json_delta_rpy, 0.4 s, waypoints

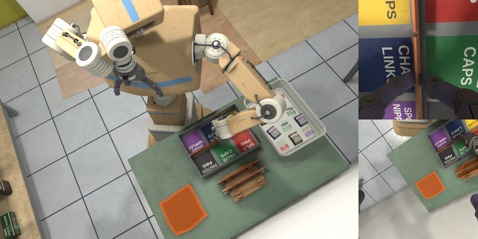R 254 44 618, 9 0 -100, 0 100 0, 126, tips 0 -74 146, 0 74 147. L 213 300 47, -5 -5 -100, 82 56 -7, 0, tips 0 6 145, 0 -7 146. Base. Camera 658 331 1440, -36 -16 -92, -10 99 -13

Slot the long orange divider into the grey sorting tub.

{"right": {"position": {"x": -0.3, "y": 0.2, "z": -0.2}, "rotation": {"roll": 0.0, "pitch": 0.4, "yaw": 0.0}}, "left": {"position": {"x": -0.1, "y": 0.0, "z": -0.3}, "grip": 0.13, "thumb": {"thumb_x": 0.0, "thumb_y": 11.3, "thumb_z": 0.4}, "index": {"index_x": 0.0, "index_y": -10.7, "index_z": 0.0}}, "base": {"forward": 0.0, "left": 0.7, "turn_left": 0.0}}
